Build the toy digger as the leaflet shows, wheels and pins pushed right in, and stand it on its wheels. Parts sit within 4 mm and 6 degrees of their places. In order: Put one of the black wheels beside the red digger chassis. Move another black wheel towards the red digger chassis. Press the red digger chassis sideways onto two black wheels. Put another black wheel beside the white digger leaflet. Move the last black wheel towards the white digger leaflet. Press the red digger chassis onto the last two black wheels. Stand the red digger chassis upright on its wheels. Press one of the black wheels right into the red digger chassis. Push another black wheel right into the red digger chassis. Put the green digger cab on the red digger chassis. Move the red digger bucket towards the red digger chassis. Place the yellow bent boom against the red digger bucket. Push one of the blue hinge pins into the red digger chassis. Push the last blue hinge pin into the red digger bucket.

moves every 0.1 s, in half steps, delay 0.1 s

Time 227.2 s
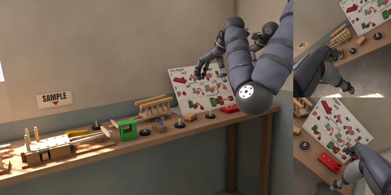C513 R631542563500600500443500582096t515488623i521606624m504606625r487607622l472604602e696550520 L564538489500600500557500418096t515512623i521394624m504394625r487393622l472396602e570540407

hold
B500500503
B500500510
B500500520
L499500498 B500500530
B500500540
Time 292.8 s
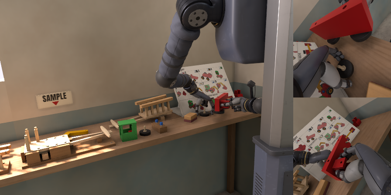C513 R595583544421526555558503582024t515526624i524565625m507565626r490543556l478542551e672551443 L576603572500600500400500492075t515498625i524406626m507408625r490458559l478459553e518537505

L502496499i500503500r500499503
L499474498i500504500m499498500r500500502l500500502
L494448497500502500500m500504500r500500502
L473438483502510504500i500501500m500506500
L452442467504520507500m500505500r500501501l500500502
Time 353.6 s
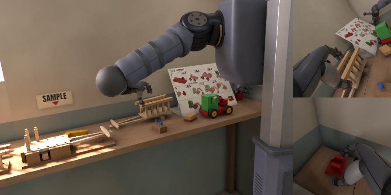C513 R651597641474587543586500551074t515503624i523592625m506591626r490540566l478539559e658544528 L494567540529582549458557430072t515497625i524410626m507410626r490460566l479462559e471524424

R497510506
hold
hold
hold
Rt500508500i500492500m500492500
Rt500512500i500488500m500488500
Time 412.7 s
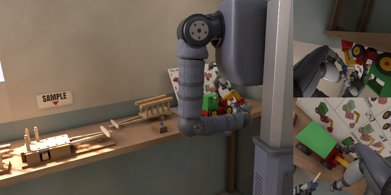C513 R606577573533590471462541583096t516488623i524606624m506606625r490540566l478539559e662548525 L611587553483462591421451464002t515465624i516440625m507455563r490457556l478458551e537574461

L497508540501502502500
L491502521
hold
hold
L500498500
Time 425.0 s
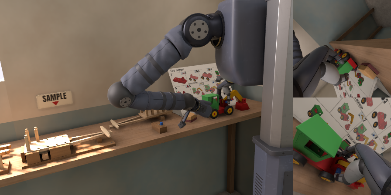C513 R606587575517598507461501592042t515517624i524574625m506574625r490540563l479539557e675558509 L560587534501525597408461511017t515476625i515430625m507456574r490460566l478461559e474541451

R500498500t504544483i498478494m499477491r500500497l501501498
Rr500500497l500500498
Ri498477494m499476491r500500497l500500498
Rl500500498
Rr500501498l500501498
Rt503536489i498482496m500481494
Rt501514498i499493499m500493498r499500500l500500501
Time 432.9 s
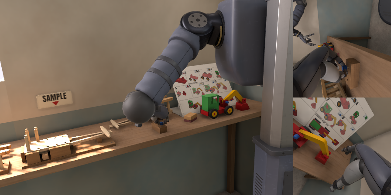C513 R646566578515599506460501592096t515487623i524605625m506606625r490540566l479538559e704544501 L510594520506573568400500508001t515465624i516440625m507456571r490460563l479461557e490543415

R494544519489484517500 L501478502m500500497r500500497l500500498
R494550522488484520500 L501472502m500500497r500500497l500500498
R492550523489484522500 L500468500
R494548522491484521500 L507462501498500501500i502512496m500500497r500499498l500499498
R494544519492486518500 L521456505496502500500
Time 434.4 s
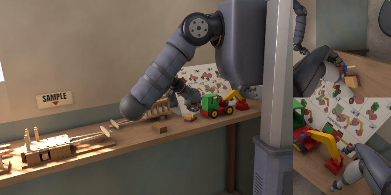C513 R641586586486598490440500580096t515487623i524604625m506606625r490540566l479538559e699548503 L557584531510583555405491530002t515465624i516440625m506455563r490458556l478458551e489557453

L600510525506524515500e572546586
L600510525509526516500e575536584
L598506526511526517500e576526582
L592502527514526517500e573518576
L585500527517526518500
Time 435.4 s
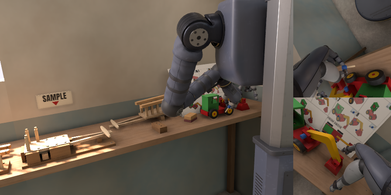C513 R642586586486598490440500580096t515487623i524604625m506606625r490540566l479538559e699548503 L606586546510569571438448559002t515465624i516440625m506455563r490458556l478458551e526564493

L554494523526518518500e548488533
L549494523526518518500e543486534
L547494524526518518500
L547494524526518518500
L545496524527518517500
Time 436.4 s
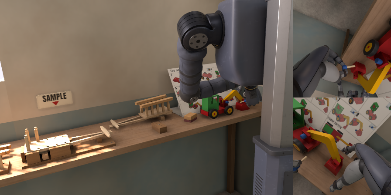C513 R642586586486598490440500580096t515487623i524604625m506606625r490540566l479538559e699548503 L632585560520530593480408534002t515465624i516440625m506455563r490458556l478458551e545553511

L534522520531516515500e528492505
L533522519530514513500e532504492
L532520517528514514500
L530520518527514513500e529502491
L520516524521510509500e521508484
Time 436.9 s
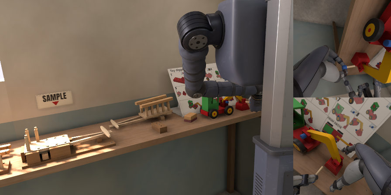C513 R642586586486598490440500580096t515487623i524604625m506606625r490540566l479538559e699548503 L642590566530506595496400507002t515465624i516440625m506455563r490458556l478458551e554552511

L502510529510506506500e506508490
L494502526
L494500515
L497500504
hold
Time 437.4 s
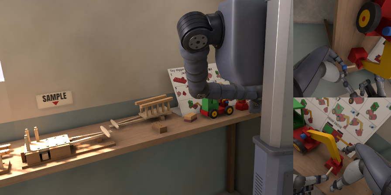C513 R642586586486598490440500580096t515487623i524604625m506606625r490540566l479538559e699548503 L642592572534500594500400500002t515465624i516440625m506455563r490458556l478458551e554553510

hold
R501506497 L498500501
R501514497 L496500505
R502518495 L495500507
R502518492 L495500507
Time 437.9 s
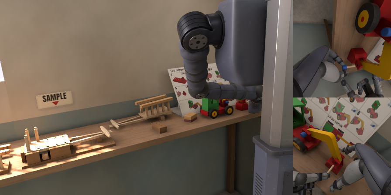C513 R642589586486598490440500580096t515487623i524604625m506606625r490540566l479538559e699549502 L642592572534500594500400500002t515465624i516440625m506455563r490458556l478458551e554553510

R504512491 L497500506502502499500
R504504491 L498500505
R501500493
hold
R500500500
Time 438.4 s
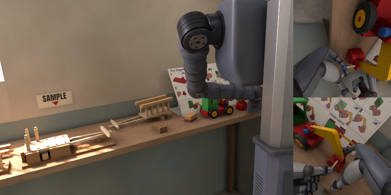C513 R643590584486598490440500580096t515487623i524605625m506606625r490540566l479538559e700549500 L641592573534500594500400500002t515465624i516440625m506455563r490458556l478458551e553552511

hold
hold
R501500497 L503498496
R502500495 L503498494
hold
L502500499
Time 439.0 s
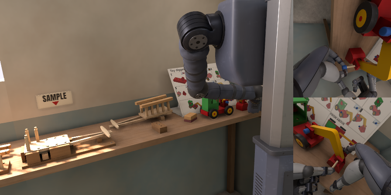C513 R643590583486598490440500580096t515487623i524605625m506606625r490540566l479538559e701549499 L642592573534500594500400500002t515465624i516440625m506455563r490458556l478458551e553553510

hold
hold
R501500497499502498500 L499502498
R502500495 L498502496500502500500
R502500495502502499500
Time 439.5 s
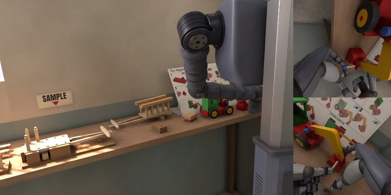C513 R643591583487599489440501580096t515487623i524605625m506606625r490540566l479538559e701549499 L642592572535500594500400500002t515465624i516440625m506455563r490458556l478458551e553553510

hold
R500500500500500500500
hold
hold
R500500496500502500500i500502499 L500498496500502500500
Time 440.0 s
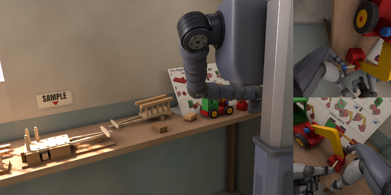C513 R643591583487599490441500581096t515487623i524605625m506606625r490540566l479538559e701549499 L642592572535500594500400500002t515465624i516440625m506455563r490458556l478458551e553553510

R501500493500504500500 L499498494500504500500
R502500495
Ri500502499
Ri500503499
hold
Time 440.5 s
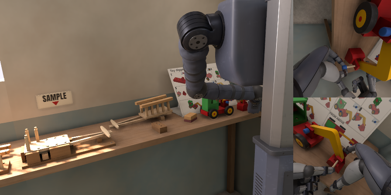C513 R643590582486599490442500582096t515488623i524605625m506606625r490540566l479538559e702549498 L642592572537500593500400500002t515465624i516440625m506455563r490458556l478458551e552553511

Lt502487496i502514495r500499500
Ri500501500 L499500498500502500500t502486495i502515495
Ri500499500 L498500496500504500500
L497500499t502485495
L497500504
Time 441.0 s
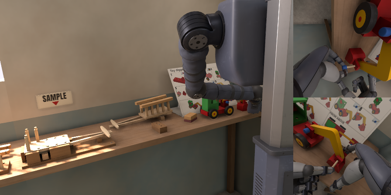C513 R643591582486599490442500582096t515487623i524606624m506606625r490540566l479538559e702549498 L642592571539500592500400500002t515465624i516441625m506455563r490457556l478458551e551553511

R501498497 L498500505
L498500505
R501500497
hold
Ri500499501
hold
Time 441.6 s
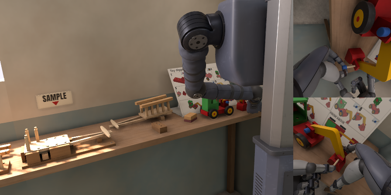C513 R644590581486599490442500582096t515487623i524607624m506606625r490540566l479538559e702549497 L641592572539500592500400500002t515465624i516441625m506455563r490457556l478458551e551553511

hold
R499500498 L498498501
R500500496i500497501 L497498504
R502502495 L497498506
L495498507
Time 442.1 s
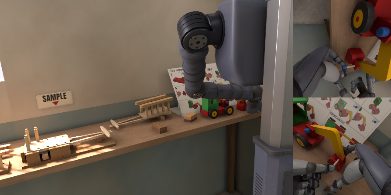C513 R643590581486599490442500582096t515487623i524608623m506606625r490540566l479538559e702549497 L641592572539500592500400500002t515464624i516440625m506455563r490457556l478458551e551552511

R501500497i500495502 L497498506
hold
R501502502i500492503 L500500500
R498502505 L501500497
Ri500492502
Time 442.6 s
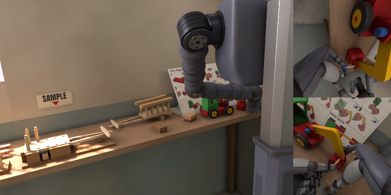C513 R644590581486599490442500582096t515487623i524607624m506606625r490540566l479538559e702549497 L641592573539500592500400500002t515464624i516440625m506455563r490457556l478458551e551552511

Ri500494502
hold
Ri500497501
hold
R501502497 L497500504
R502502495 L497500506
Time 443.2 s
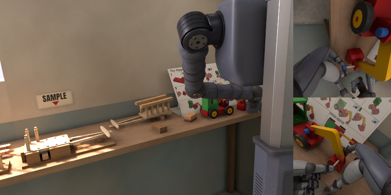C513 R643590582486599490442500582096t515487623i524604625m506606625r490540566l479538559e702549497 L641592572539500592500400500002t515464624i516440625m506455563r490457556l478458551e551552511

R504500491i500497501 L496498509
R504500491 L495498512
R502502492
Ri501491502
R498502501i501490503 L498500501
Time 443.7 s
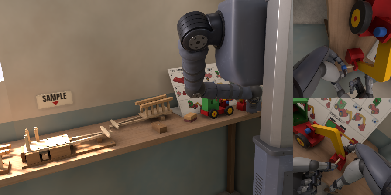C513 R644590580486599491443500582096t515487623i523610622m506606625r490540566l479538559e703549496 L641592573539500592500400500002t514464624i516440625m506455563r490457556l478458551e550552512

R497502506i501489504 L499500498
Ri501489504 L501500497
R498502501i500489503
Ri500490502
R501502497
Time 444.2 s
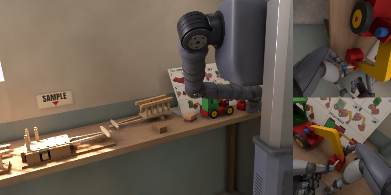C513 R643590582486599491443500582096t515487623i524602625m506606625r490540566l479538559e702549498 L641592573539500592500400500002t515464624i516440625m506455563r490457556l478458551e551552511

Ri500493502
Ri500492502 Lt502489497i502512496
Lt501496499i501504499
Ri499491502 Lt500501500i500499500
Lt500502500i500498500
R501502497500500500500 Lt500503500i499497500
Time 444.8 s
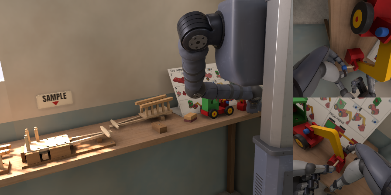C513 R643590581486599490442500582096t515487623i523596627m506606625r490540566l479538559e702549497 L641592573539500592500400500004t515466624i516439625m506455563r490457556l478458551e551552511

R500500500 Lt500504500i499496500
Ri500499500 Lt500511500i499491500m500502504r500501502l500502504
Ri500501500 Li500492500m500501504r500502506l500501503
Lm500501507r500501505l501502506
Ri500503499 Lm500500506l501501504
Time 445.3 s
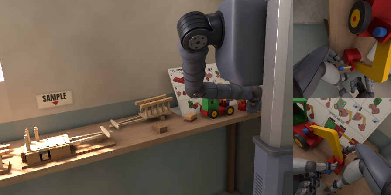C513 R643591581486599490442500582096t515488623i523595627m506606625r490540566l479538559e702549497 L641592573538500592500400500019t514477624i515429625m506456566r490459560l478460554e551552511

Ri500508498 L500498496i500499500m500500506r500500502l501501504
Ri500510498 L502498470t501501500m500501503r500500502
R500500500500502500500 L499498448499498498500m500500502r500500502
L485488456496490488500r500500502l500500501
R497498499499502503500 L468476479490480478500m500499501
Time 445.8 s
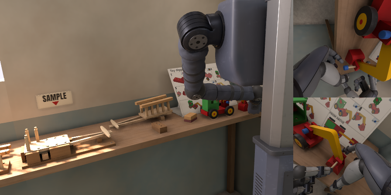C513 R643591581486599490443500582096t515487623i523604625m506606625r490540566l479538559e702549497 L641591566537500593498400501021t515478624i515428625m506457573r490459564l479461559e548555508

L459472495488476474500
L458472502488476474500r500501501
R498500501500502500500 L459470504490476473500
R500500500498504501500 L461470503491474475500
L461470503489474476500
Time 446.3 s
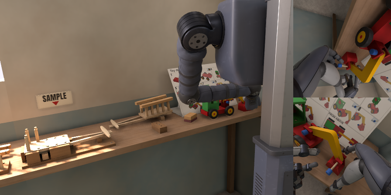C513 R643591582485598490444500583096t515487623i523604625m506606625r490540566l479538559e702549497 L629583565516504599473404508021t515478624i515428625m506456574r490460566l478461560e541559505

R500500500501502502500 L459470504488476474500
R498500501501502502500 L462474505488476474500
R498500501499502503500 L466478505489476476500
R498498501 L472482504491476475500
R500500500498502501500 L479488502491476475500
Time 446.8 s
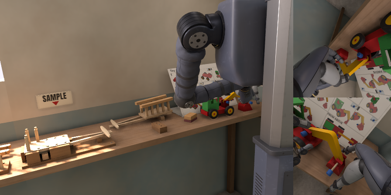C513 R643591582482598490446499584096t515487623i523604625m506606625r490540566l479538559e701550497 L618577566495513599449414509021t515478624i515428625m506456574r490460566l478461560e536561501

L480488502491476475500
R498500501500502500500 L480488502490474473500
R497500499501502502500 L481490503490474473500
R497500499499502503500 L481490503491476475500
L481490503491476475500
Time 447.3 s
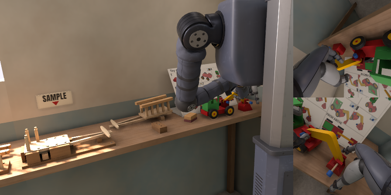C513 R642591582481598490448499585096t515487623i523604625m506606625r490540566l479538559e701550496 L612574567477526594428430502021t515478624i515428625m506456574r490460566l478461560e538564496

R500498500498504501500 L481490503491476475500
L484490504491476475500
R497500499501502502500 L486490503491476475500
L489492501491476475500
R500500500498502501500 L489492501491474475500
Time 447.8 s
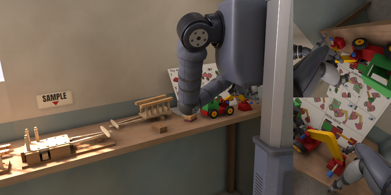C513 R642591582480597489450499586096t515487623i523604625m506606625r490540566l479538559e701551496 L607572567464541584415449489021t515478624i515428625m506456574r490460566l478461560e541566491

R500500500498502501500 L492492502491474475500
R498500501499502503500 L492492502491476475500e510502493
L489494501491476475500e499498503
R497500499500502500500 L490492503493474474500e499498503
R497500499500502500500 L490494503493474474500e496496509
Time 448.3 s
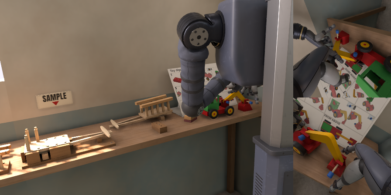C513 R642591582478597489451499587096t515487623i523604625m506606625r490540566l479538559e701551496 L604571567458558570409469471021t515478624i515428625m506456574r490460566l478461560e543567490

R500500500499502503500 L492494502491478475500e495498507
R500500500 L494496501494486485500e499500503
hold
hold
R500500500500502500500 L501496502497490490500e494494510
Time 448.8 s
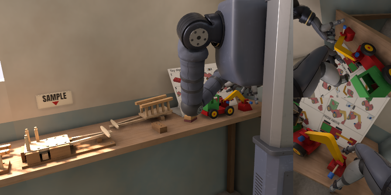C513 R641591582477597489452499588096t515487623i523604625m506606625r490540566l479538559e701551496 L602570567458567561411480460021t515478624i515428625m506456574r490460566l478461560e543567491

L499494503493480479500e497494511
R498500501 L496492505493476474500e503498505
R497500499499502503500 L498492505493474474500e500496509
L500492504493474474500e498494513
R500500500498502501500 L499494503491476475500e491492516
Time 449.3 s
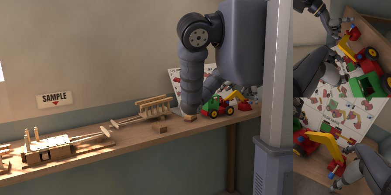C513 R641591582476596489454499589096t515487623i523604625m506606625r490540566l479538559e700551495 L602569568462579549418495443021t515478624i515428625m506456574r490460566l478461560e542565494

R498500501500502500500 L497494504491476475500e485490522
R498498501500502500500 L498492505493474474500e490492515
R498498501499502503500 L500492504493474474500e491492514
R500498500499502503500 L500492504493476474500e498496508
L501494506493476474500e504498503
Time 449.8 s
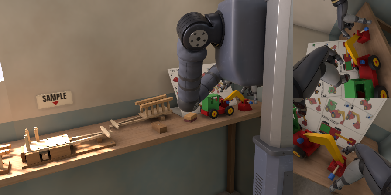C513 R641590582474596489455499590096t515487623i523604625m506606625r490540566l479538559e700552495 L603567568473590534434508425021t515478624i515428625m506456574r490460566l478461560e540563498

R500500500500502500500 L504494507493474474500e501496506
R498500501498504501500 L505492509493474474500e499492512
L505492509493476474500e496492514
R500500500501502502500 L505492509493476474500e497494511
R499500498501502502500 L507494508493474474500e497494511
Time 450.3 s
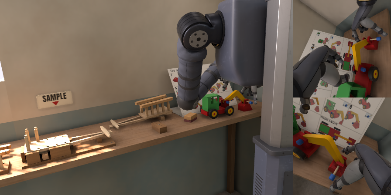C513 R641591582473596488457499591096t515487623i523604625m506606625r490540566l479538559e700552495 L604566570489597523457516411021t515478624i515428625m506456574r490460566l478461560e539562500

R499500498499502503500 L507494508493474474500e498494508
L505494509494476476500e494492510
R498500501498502501500 L507498510494476476500e504498503
L510500510493474474500e507500501
R500500500500502500500 L516504512493474474500e506498503
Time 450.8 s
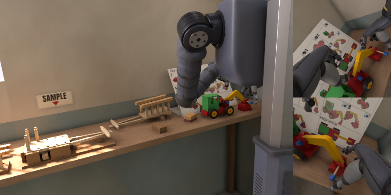C513 R640591582471595488459499591096t515487623i523604625m506606625r490540566l479538559e700552495 L607565572508598516484517403021t515478624i515428625m506456574r490460566l478461560e540560502

R500500500501502502500 L518506513493474474500e512500501
R497500499499502503500 L519508515493474474500e511498503
R497500499498502501500 L519508515494474476500e509496504
R500500500498502501500 L519508515496476475500e505494509
R500500500499502503500 L519508515495476473500e498492513
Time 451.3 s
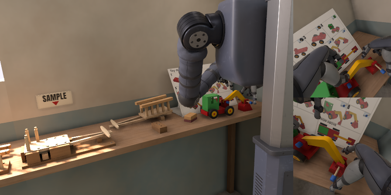C513 R640591582470595488461499592096t515487623i523604625m506606625r490540566l479538559e699552494 L613567576528595514512511401021t515478624i515428625m506456574r490460566l478461560e542559503

L517508514494476476500e499490514
R498500501500502500500 L518508513495478478500e502492512
R498500501500502500500 L515506510496484484500e502494508
L508504507496488488500e501496506
Le499498503
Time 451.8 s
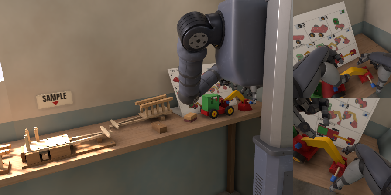C513 R640591582469594489462499593096t515487623i523604625m506606625r490540566l479538559e699553494 L618569580543589517532502405021t515478624i515428625m506456574r490460566l478461560e542557506

hold
hold
R501500497500502500500t500505501i501496500m500495500 L508508498500502500500e496498502
R502500495498504501500 L514518497499504498500e492494507
R502500492498506501500t500505501m500495500 L517526498499506498500e491492509
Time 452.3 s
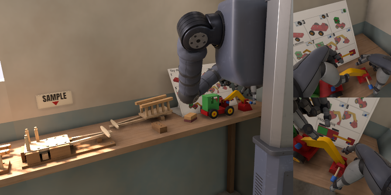C513 R640591582469594489463499593096t515490624i523599626m506603625r490540566l479538559e699553493 L620570580545588516533501405021t515478624i515428625m506456574r490460566l478461560e542557507

R504498491500506500500t500511502i500501499m500497500r500500499l500501500 L516530500e497496506
R502498492500504500500t500501500i500505498m500499500r499500500 L513528502
R502500495t500505501i500505499m500497500r500500499 L510518501
R501502497500502500500t500496499i500506498m501500500r500500501 L504510500
hold
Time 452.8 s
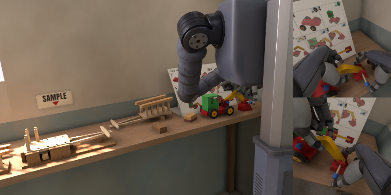C513 R641591580468594489467499594085t515498625i523598627m506599625r490540566l478539559e700553491 L623576580546588515531500405021t515478624i515428625m506456574r490460566l478461560e542556507

Ri500502499m500501500
hold
R500498500 Lt500497500i500504500
Lt499489500i500511500
Li500511500
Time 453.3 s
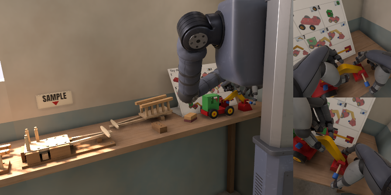C513 R640591580468594490467499595089t515494624i523596627m506599625r490540567l478539559e700553491 L623577580546588515531500405018t515477624i515430625m506456574r490460566l478461560e542556507

Lt500490500i501510500
Lt501498500i501504499
Lt501494498i501508497m500500498r500500498l501499498
Lt502489496i502512495m500500497r500500497
Lt501488496m500500497r500500497l501500497
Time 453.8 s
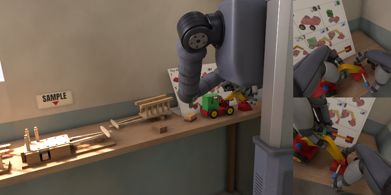C513 R640591580468594490467499595089t515494624i523596627m506599625r490540567l478539559e700553491 L623577580546588515531500405004t515467624i516440625m506456573r490460565l479461558e542557507

Lt501488496i502511496m500500497r500500497l501500497
Lm500500497r500500497
Lm500500497r500500497l500500498
Lm500500497r500500497l500500498
hold
